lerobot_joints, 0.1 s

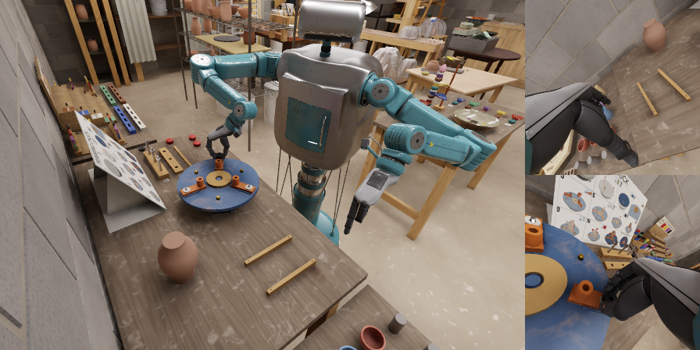R joints 100 33 -108 121 64 -107 152, 441 -198 118, 3 1 -100, 45 -89 0, 21, tips 16 27 124, 24 61 125, 7 66 126. L joints 36 75 -16 120 64 -77 34, 474 387 212, 0 -1 -100, -100 -1 0, 72, tips 15 12 123, 16 -106 124, 6 -44 74. Torso joints 289. Base. Camera 1003 504 706, -61 -51 -61, -66 75 3
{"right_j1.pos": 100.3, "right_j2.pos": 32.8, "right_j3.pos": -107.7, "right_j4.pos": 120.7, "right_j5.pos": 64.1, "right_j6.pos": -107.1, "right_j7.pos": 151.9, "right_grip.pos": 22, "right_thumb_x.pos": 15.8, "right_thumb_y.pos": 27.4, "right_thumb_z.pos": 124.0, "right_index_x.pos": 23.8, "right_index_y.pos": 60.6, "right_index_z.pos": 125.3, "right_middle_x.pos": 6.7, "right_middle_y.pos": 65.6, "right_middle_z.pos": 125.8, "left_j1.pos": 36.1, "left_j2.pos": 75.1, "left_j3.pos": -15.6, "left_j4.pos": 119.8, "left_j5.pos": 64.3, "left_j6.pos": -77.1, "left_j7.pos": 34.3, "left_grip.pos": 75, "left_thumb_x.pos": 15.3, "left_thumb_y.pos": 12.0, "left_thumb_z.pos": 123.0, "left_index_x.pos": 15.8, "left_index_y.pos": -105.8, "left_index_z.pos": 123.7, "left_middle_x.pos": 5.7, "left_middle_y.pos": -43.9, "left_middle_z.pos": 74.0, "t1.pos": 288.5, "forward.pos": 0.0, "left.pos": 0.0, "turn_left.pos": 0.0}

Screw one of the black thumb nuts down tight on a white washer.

{"right_j1.pos": 100.2, "right_j2.pos": 32.9, "right_j3.pos": -107.6, "right_j4.pos": 120.7, "right_j5.pos": 64.1, "right_j6.pos": -107.1, "right_j7.pos": 151.9, "right_grip.pos": 6, "right_thumb_x.pos": 12.5, "right_thumb_y.pos": 35.8, "right_thumb_z.pos": 121.9, "right_index_x.pos": 22.6, "right_index_y.pos": 54.8, "right_index_z.pos": 123.4, "right_middle_x.pos": 6.1, "right_middle_y.pos": 56.4, "right_middle_z.pos": 122.2, "left_j1.pos": 36.0, "left_j2.pos": 75.2, "left_j3.pos": -15.6, "left_j4.pos": 119.9, "left_j5.pos": 64.3, "left_j6.pos": -77.0, "left_j7.pos": 34.4, "left_grip.pos": 75, "left_thumb_x.pos": 15.6, "left_thumb_y.pos": 11.5, "left_thumb_z.pos": 123.5, "left_index_x.pos": 15.8, "left_index_y.pos": -105.0, "left_index_z.pos": 124.0, "left_middle_x.pos": 6.0, "left_middle_y.pos": -43.8, "left_middle_z.pos": 74.5, "t1.pos": 288.5, "forward.pos": 0.2, "left.pos": 0.0, "turn_left.pos": 0.0}
